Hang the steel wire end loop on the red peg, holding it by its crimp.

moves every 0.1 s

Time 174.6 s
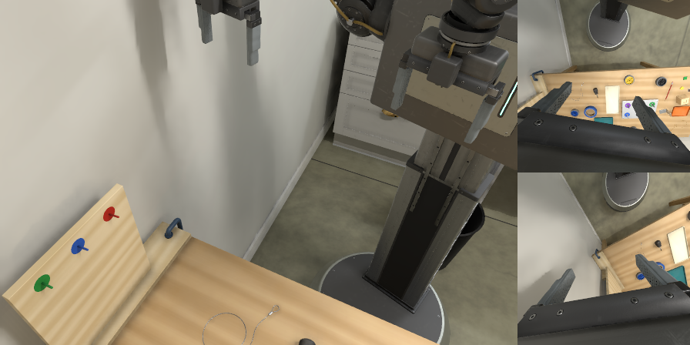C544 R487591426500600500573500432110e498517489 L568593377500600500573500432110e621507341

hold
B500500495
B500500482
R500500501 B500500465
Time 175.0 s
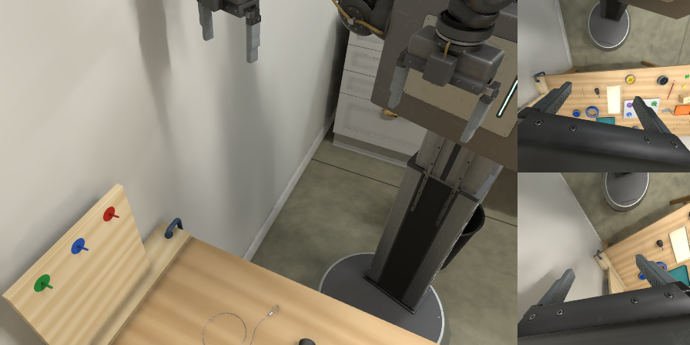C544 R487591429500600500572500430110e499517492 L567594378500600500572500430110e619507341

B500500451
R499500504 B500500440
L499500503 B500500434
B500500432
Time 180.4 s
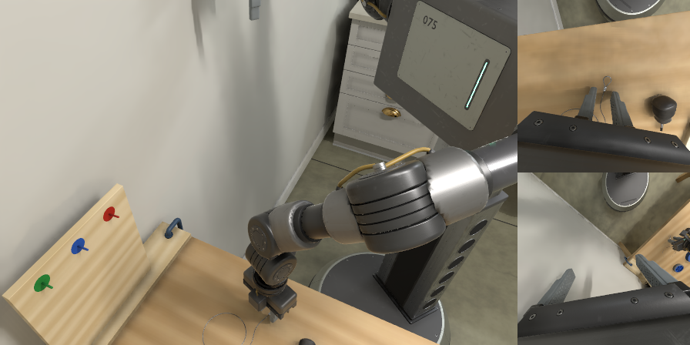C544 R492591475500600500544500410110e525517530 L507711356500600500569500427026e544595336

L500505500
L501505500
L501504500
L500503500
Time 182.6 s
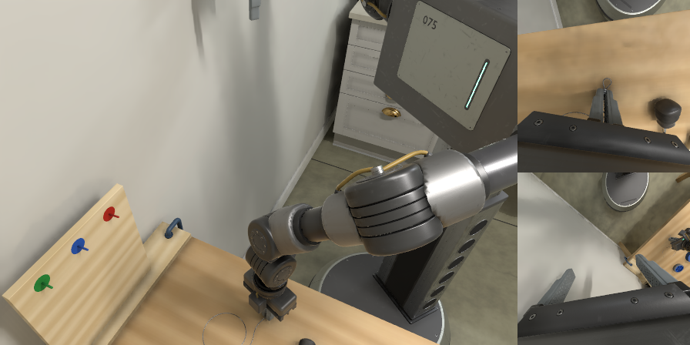C544 R492591475500600500544500410110e525517530 L507713356500600500569500427004e544596336

L494474503509491501500
L494471505515486502500
L492467504519482503500
L491465505521480503500
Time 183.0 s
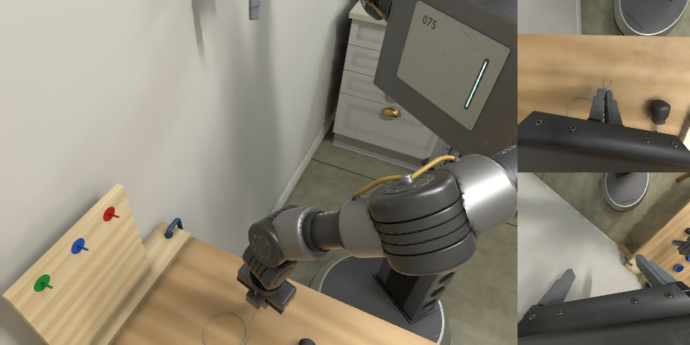C544 R492591475500600500544500410110e525517530 L504700358495598519581515443004e550589323

L490464505521480503500
L489463506521480503500
L488464506520480503500
L486464506521480503500
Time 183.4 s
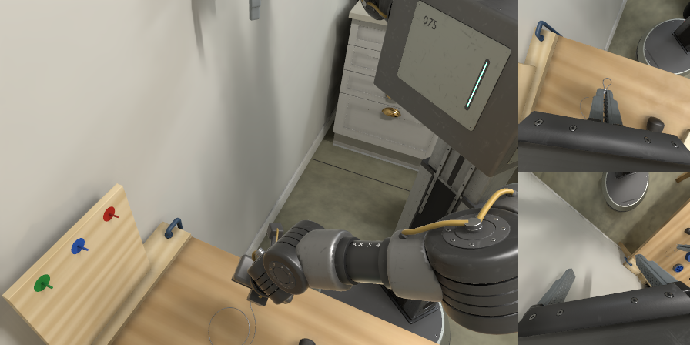C544 R492591475500600500544500410110e525517530 L499684360481588544592531477004e561588308

L483464505521480503500
L481466504521480503500
L477468504521480503500
L474469504521480503500
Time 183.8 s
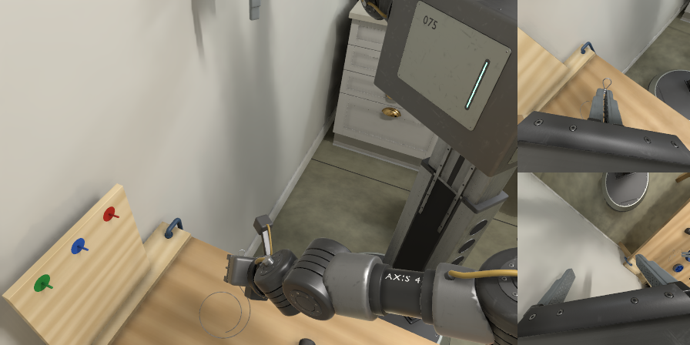C544 R492591475500600500544500410110e525517530 L491669362462571560592536515004e571593299

L471471505520480503500
L469475505520480504500
L467478504520480504500
L466481503520480503500
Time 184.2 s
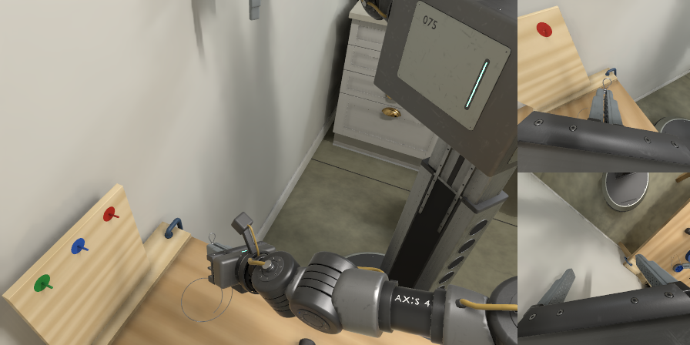C544 R492591475500600500544500410110e525517530 L479659363443552564582531547004e575603297

L463483503520479503500
L462486503521479504500
L462488503520479504500
L463490503519480503500
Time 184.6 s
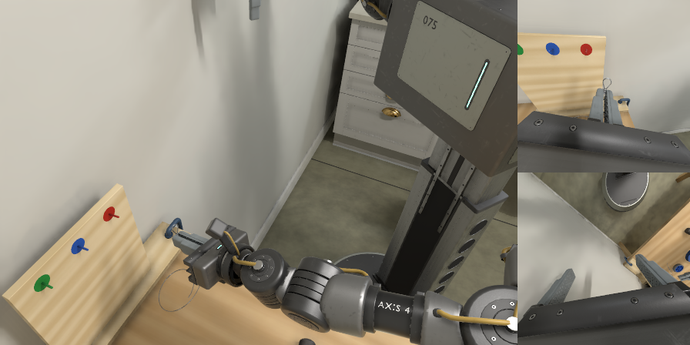C544 R492591475500600500544500410110e525517530 L463652364423531556562515577004e573615303

L466491503515484503500
L469493503511489502500
L475495503505494501500
L481496503
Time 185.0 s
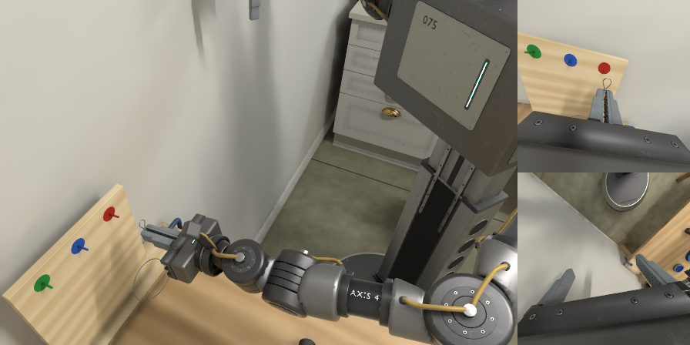C544 R492591475500600500544500410110e525517530 L448648365412518544545499590004e567622312

L489497502
hold
hold
hold
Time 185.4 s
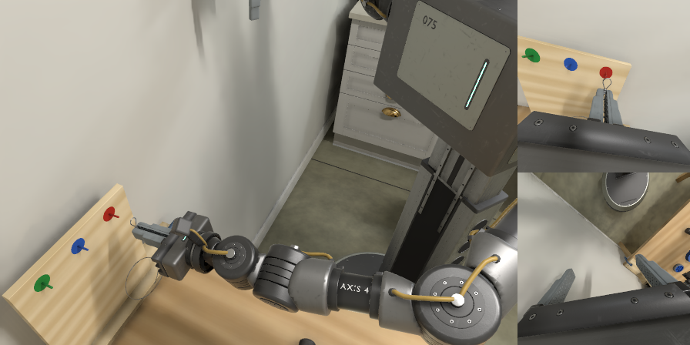C544 R492591475500600500544500410110e525517530 L445647366412518543544500590004e565621314

hold
hold
hold
hold
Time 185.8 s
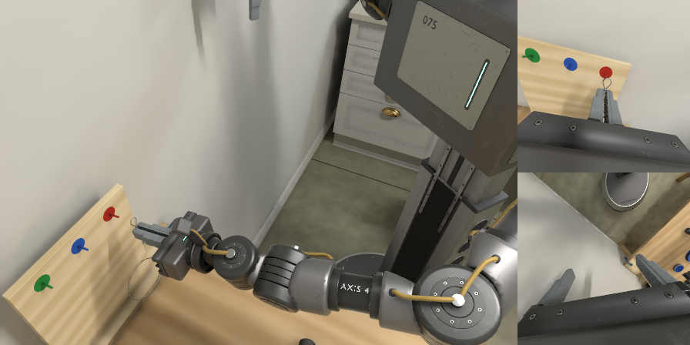C544 R492591475500600500544500410110e525517530 L445647366412518543544500590004e565621314

L500500500
hold
hold
hold
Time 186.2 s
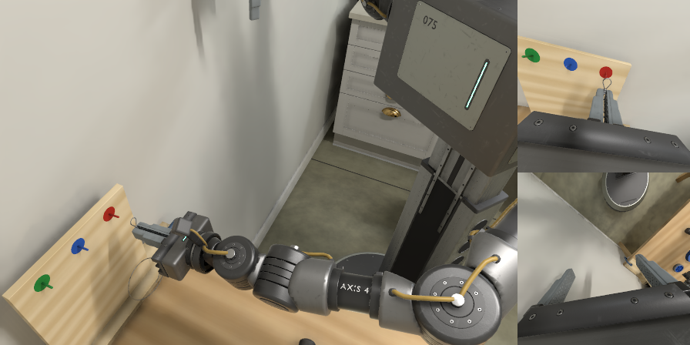C544 R492591475500600500544500410110e525517530 L445648366412518543544500590004e565621314

hold
L494501503
L488503506
L486503507500500501500
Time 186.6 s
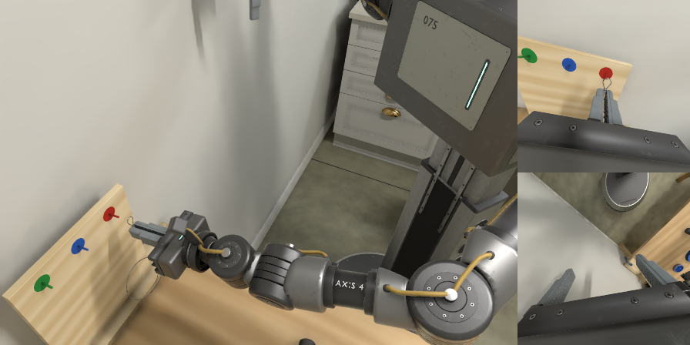C544 R492591475500600500544500410110e525517530 L443648367412518544544500590004e562622317

L486503507
L488502506
L489502505
L490502505
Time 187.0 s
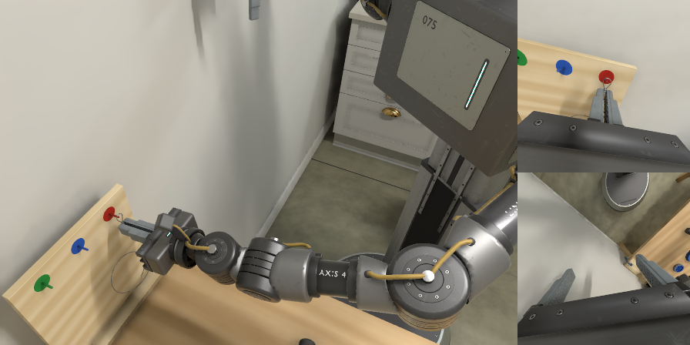C544 R492591475500600500544500410110e525517530 L437649370412517544544500590004e558622323

L491502505
L492501504
L494501503
L497501502
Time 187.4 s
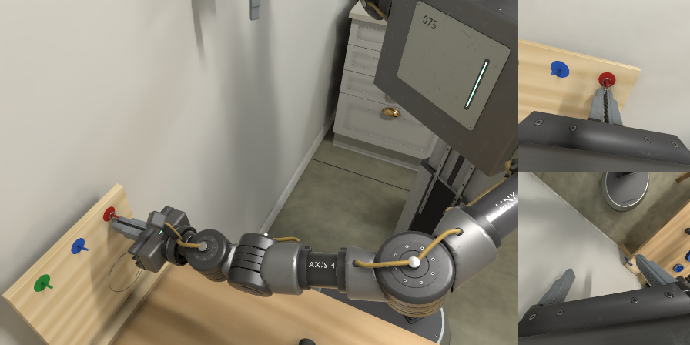C544 R492591475500600500544500410110e525517530 L434650372412517544544500590004e555622328

L500502500
L501502499
hold
hold
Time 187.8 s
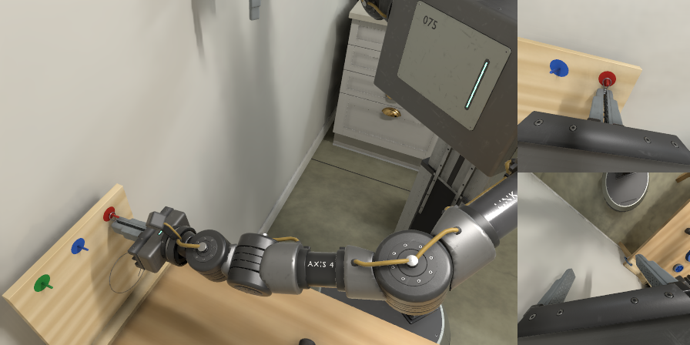C544 R492591475500600500544500410110e525517530 L433651371412517544544500590004e555622328

hold
L500500500
hold
hold
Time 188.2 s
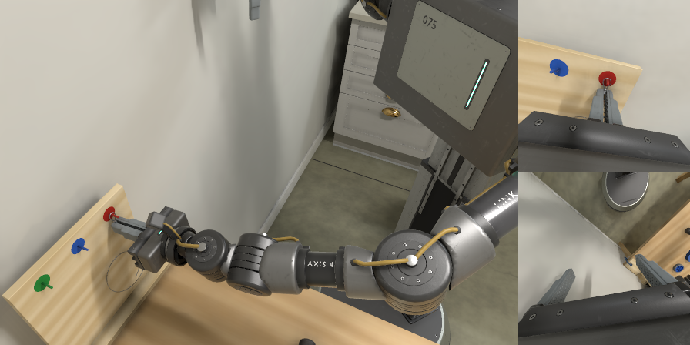C544 R492591475500600500544500410110e525517530 L433651372412517544544500590004e555622328

hold
hold
hold
hold
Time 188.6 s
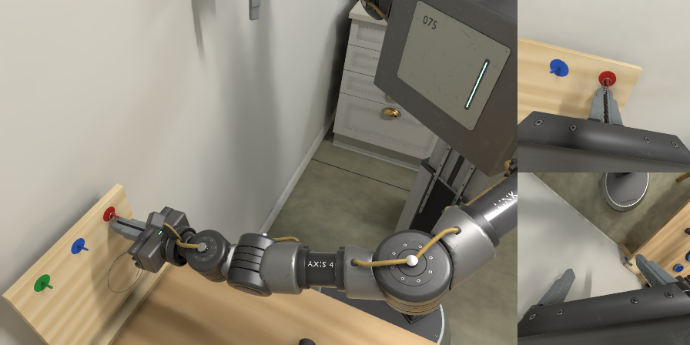C544 R492591475500600500544500410110e525517530 L433651371412517544544500590004e555622328

hold
L500500500500500500520
hold
hold
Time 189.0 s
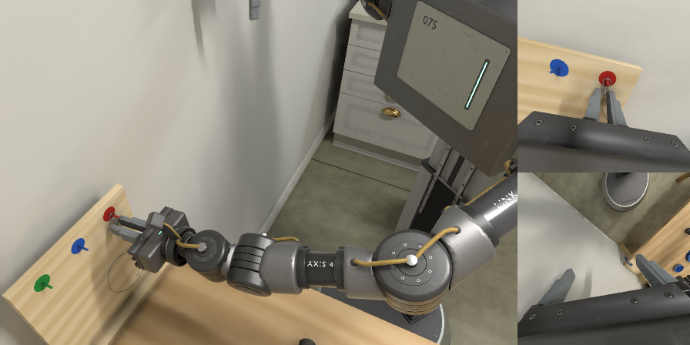C544 R492591475500600500544500410110e525517530 L433651371412517544544500590012e555622328

hold
L501500500500500500536
L506500497
L512500494
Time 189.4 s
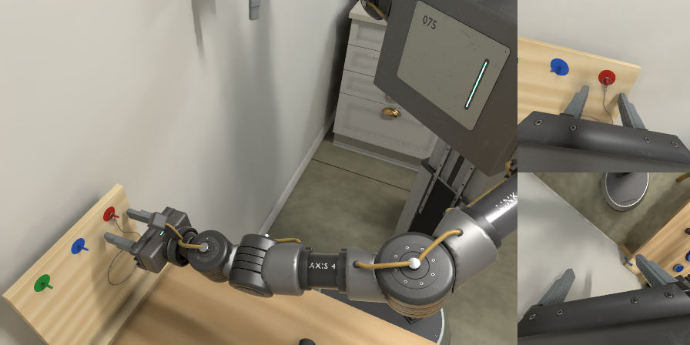C544 R492591475500600500544500410110e525517530 L435651371412517543544500590059e556622327

L521500489
L529499486
L533499483
L533499483
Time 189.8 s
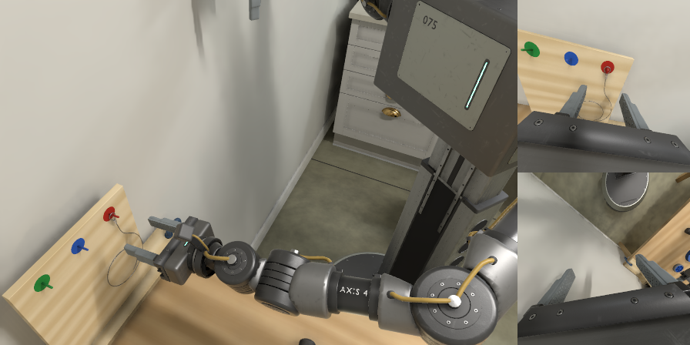C544 R492591475500600500544500410110e525517530 L447651365411517543544500590060e565624315

L528500486
L521500490
L511500495
hold
